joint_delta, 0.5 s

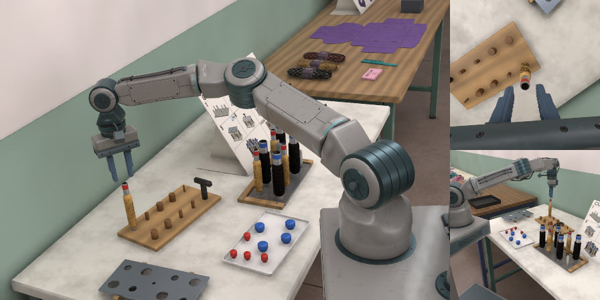R joints -131 -71 -109 57 -64 85 61, 677 -259 193, 0 0 -100, 84 55 0, 32. Torso joints 572. Base. Camera 194 993 906, 14 -88 -46, -99 -11 -10

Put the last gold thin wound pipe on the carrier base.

R502472485514484465507500 B500500500
